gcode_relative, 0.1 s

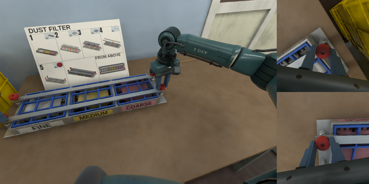R 513 -258 74, 0 0 -100, -19 98 0, 30. L 525 353 74, 0 0 -100, 75 67 0, 30. Base. Head -17 43. Camera 109 -24 457, 70 -22 -68, -29 -96 0

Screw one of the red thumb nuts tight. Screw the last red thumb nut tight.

T1 G91 G1 X0.0 Y0.0 Z0.0 A0.0 B0.0 C-3.2 S17.9
T2 G91 G1 X0.0 Y0.0 Z0.0 A-0.1 B-0.2 C-3.0 S17.9
